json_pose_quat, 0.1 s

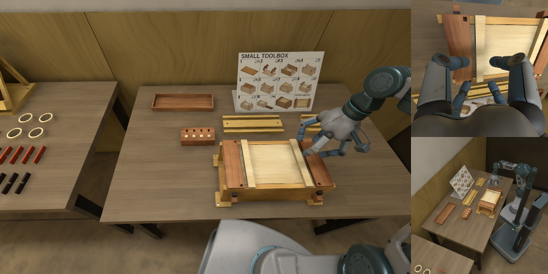R 456 -17 1026, -8 19 -98, 38 91 14, 64, tips 0 -41 157, 42 0 157, 0 42 157, -43 0 157. Base. Head 22 54. Camera 7 190 1540, 54 22 -81, 37 -93 0
{"arm": {"position": [0.456, -0.017, 1.026], "rotation": [0.058, -0.188, -0.977, -0.085], "gripper": 0.064, "thumb": [0.000, -0.041, 0.157], "index": [0.042, 0.000, 0.157], "middle": [0.000, 0.042, 0.157], "ring": [-0.043, 0.000, 0.157]}, "base": [0.000, 0.000, 0.000], "head": [0.383, 0.943]}

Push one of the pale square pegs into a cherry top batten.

{"arm": {"position": [0.460, 0.039, 1.020], "rotation": [0.052, -0.189, -0.978, -0.072], "gripper": 0.044, "thumb": [0.000, -0.030, 0.157], "index": [0.030, 0.000, 0.157], "middle": [0.000, 0.030, 0.157], "ring": [-0.032, 0.000, 0.157]}}
